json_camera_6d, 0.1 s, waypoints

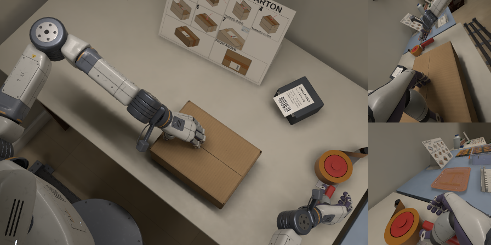R 463 215 1243, 33 -46 83, 91 39 -14, 50, tips 15 15 124, 21 79 126, 4 80 125, -13 80 122, -27 82 109. L -6 57 1239, 1 33 94, -97 -21 8, 86, tips 15 3 125, 21 -97 126, 4 -98 126, -13 -98 121, -28 -98 105. Base. Camera 1317, 0 -33 -94
{"right": {"position": [0.463, 0.215, 1.243], "rotation": [0.263, -0.797, -0.544, 0.908, 0.395, -0.139], "gripper": 0.050, "thumb": [0.015, 0.015, 0.124], "index": [0.021, 0.079, 0.126], "middle": [0.004, 0.080, 0.125], "ring": [-0.013, 0.080, 0.122], "little": [-0.027, 0.082, 0.109]}, "left": {"position": [-0.006, 0.057, 1.239], "rotation": [-0.224, 0.921, -0.318, -0.974, -0.209, 0.082], "gripper": 0.086, "thumb": [0.015, 0.003, 0.125], "index": [0.021, -0.097, 0.126], "middle": [0.004, -0.098, 0.126], "ring": [-0.013, -0.098, 0.121], "little": [-0.028, -0.098, 0.105]}, "base": [0.000, 0.000, 0.000]}

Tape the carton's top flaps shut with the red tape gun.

{"right": {"position": [0.469, 0.221, 1.283], "rotation": [0.252, -0.801, -0.543, 0.916, 0.378, -0.133], "gripper": 0.050, "thumb": [0.015, 0.015, 0.124], "index": [0.021, 0.080, 0.126], "middle": [0.004, 0.079, 0.125], "ring": [-0.013, 0.080, 0.122], "little": [-0.027, 0.082, 0.109]}, "left": {"position": [-0.005, 0.058, 1.246], "rotation": [-0.222, 0.920, -0.322, -0.975, -0.211, 0.070], "gripper": 0.089, "thumb": [0.015, 0.005, 0.125], "index": [0.021, -0.097, 0.126], "middle": [0.003, -0.103, 0.126], "ring": [-0.013, -0.098, 0.121], "little": [-0.028, -0.098, 0.106]}, "base": [0.000, 0.000, -0.001]}
